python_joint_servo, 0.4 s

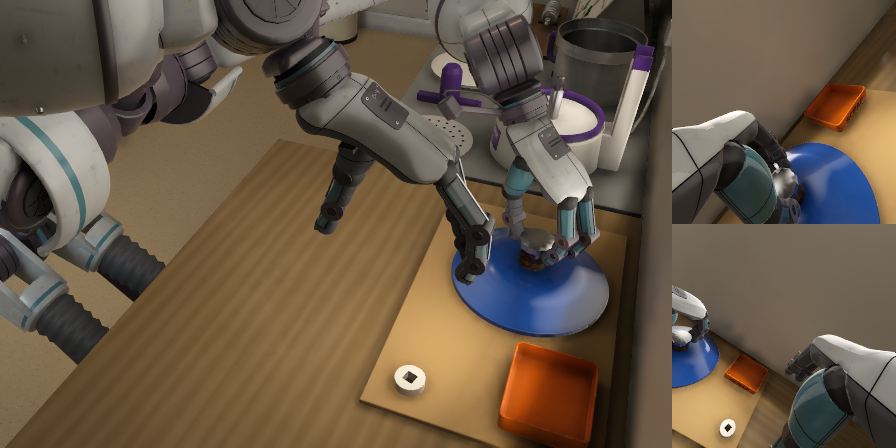R joints 28 133 35 118 107 -59 53, 658 -238 268, 0 0 -100, 100 0 0, 119, tips 21 -14 152, 30 130 154, 6 130 155. L joints 148 40 -98 108 79 -62 47, 781 31 86, 0 -1 -100, -90 45 0, 39, tips 21 -28 153, 30 -87 154, 5 -88 155. Torso joints 230. Base. Camera 786 -699 676, -29 71 -64, 93 38 -1
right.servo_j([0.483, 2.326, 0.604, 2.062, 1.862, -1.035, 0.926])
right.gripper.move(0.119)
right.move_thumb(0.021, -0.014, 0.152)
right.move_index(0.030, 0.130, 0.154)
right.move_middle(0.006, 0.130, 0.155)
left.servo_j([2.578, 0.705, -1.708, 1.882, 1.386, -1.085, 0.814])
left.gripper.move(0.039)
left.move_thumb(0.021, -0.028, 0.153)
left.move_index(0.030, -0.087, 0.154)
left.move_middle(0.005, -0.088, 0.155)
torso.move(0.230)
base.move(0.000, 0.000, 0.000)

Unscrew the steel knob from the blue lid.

right.servo_j([0.488, 2.325, 0.606, 2.061, 1.865, -1.039, 0.924])
left.servo_j([2.658, 0.594, -1.782, 1.899, 1.262, -1.370, 1.440])
left.gripper.move(0.024)
left.move_thumb(0.024, -0.054, 0.146)
left.move_index(0.029, -0.071, 0.150)
left.move_middle(0.006, -0.077, 0.152)
torso.move(0.228)
